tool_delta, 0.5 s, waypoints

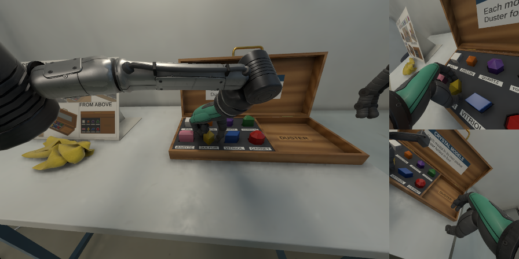R 318 110 194, 0 100 1, 9 -1 100, 48, tips 15 16 125, 24 78 125, 6 78 125, -10 40 66, -21 39 59. L 36 219 332, 4 98 18, 76 9 -65, 39, tips 16 -20 124, 24 -74 125, 6 -74 125, -10 -40 60, -22 -40 54. Base. Head 6 5. Camera 266, -2 51 86, 100 5 0

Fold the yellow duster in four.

R500500500t500500500r500500500l500500500 L501500494500500500501t499501500i500500500m500500500r500500505l500500506 B500500500 E500501
